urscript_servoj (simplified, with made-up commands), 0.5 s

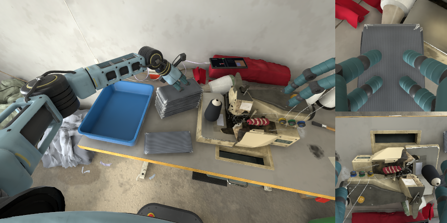R joints 115 64 -85 111 -69 111 142, 398 -268 375, 0 0 -100, 0 100 0, 112, tips 19 -66 131, 19 66 131, -19 66 131, -19 -66 131. L joints 71 28 -80 69 -93 47 -110, 646 47 137, 37 -52 -77, -82 -58 0, 23, tips 19 21 130, 19 -19 130, -19 -19 130, -19 19 130. Torso joints 676. Camera 126 14 617, 58 12 -80, 20 -98 0
right: servoj([2.0126, 1.1202, -1.4904, 1.9441, -1.2004, 1.9359, 2.4716])
right: rq_move(0)
right: set_thumb([0.019, -0.066, 0.131])
right: set_index([0.019, 0.066, 0.131])
right: set_middle([-0.019, 0.066, 0.131])
right: set_ring([-0.019, -0.066, 0.131])
left: servoj([1.2471, 0.4848, -1.3878, 1.2071, -1.6316, 0.8235, -1.9116])
left: rq_move(202)
left: set_thumb([0.019, 0.021, 0.130])
left: set_index([0.019, -0.019, 0.130])
left: set_middle([-0.019, -0.019, 0.130])
left: set_ring([-0.019, 0.019, 0.130])
set_torso([0.676])

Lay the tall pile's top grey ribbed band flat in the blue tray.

right: servoj([2.0126, 1.1191, -1.4905, 1.9419, -1.2004, 1.9365, 2.4707])
left: servoj([1.2456, 0.4844, -1.3895, 1.2073, -1.6351, 0.8195, -1.9093])
left: rq_move(178)
left: set_thumb([0.019, 0.025, 0.131])
left: set_index([0.019, -0.025, 0.131])
left: set_middle([-0.019, -0.025, 0.131])
left: set_ring([-0.019, 0.025, 0.131])
